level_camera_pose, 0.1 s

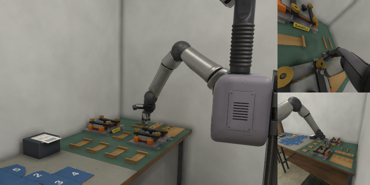R 42 389 1358, 0 100 0, -12 0 99, 22, tips 9 21 104, 20 56 106, 4 56 105, -9 36 47. Base. Camera 1307, 0 15 99, 100 -2 0
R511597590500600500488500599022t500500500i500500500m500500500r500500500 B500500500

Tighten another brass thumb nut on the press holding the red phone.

R511597589500600500489500599026t501498500i500503500m500503500
